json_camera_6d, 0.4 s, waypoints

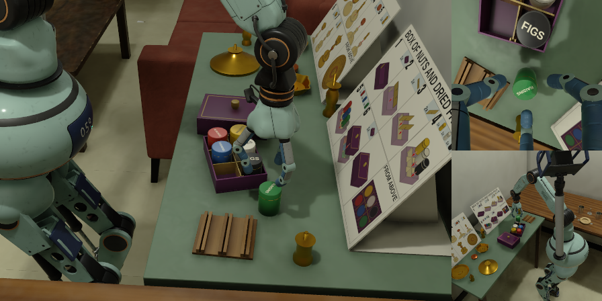R 83 34 968, -3 82 57, 100 5 -2, 61, tips 0 -39 146, 34 19 147, -34 19 146. Base. Camera 1476, 0 -80 -60
{"arm": {"position": [0.083, 0.034, 0.968], "rotation": [0.048, -0.565, 0.824, 0.998, 0.051, -0.023], "gripper": 0.061, "thumb": [0.000, -0.039, 0.146], "index": [0.034, 0.019, 0.147], "middle": [-0.034, 0.019, 0.146]}, "base": [0.000, 0.000, 0.000]}

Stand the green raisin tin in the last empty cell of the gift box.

{"arm": {"position": [0.088, 0.043, 0.957], "rotation": [0.055, -0.590, 0.806, 0.998, 0.035, -0.042], "gripper": 0.061, "thumb": [0.000, -0.039, 0.146], "index": [0.033, 0.019, 0.146], "middle": [-0.034, 0.019, 0.146]}, "base": [-0.001, 0.000, 0.000]}
